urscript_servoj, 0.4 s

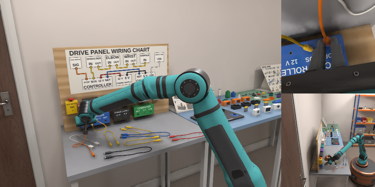R joints -53 23 88 -49 39 71, 706 679 59, 73 16 -67, -22 97 0, 11. Camera -416 562 517, 95 -20 -24, -22 -98 -4
servoj([-0.9264, 0.3998, 1.5433, -0.8620, 0.6875, 1.2462])
rq_move(230)

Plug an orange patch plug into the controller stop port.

servoj([-0.9200, 0.4089, 1.5335, -0.8845, 0.6702, 1.2565])
rq_move(254)
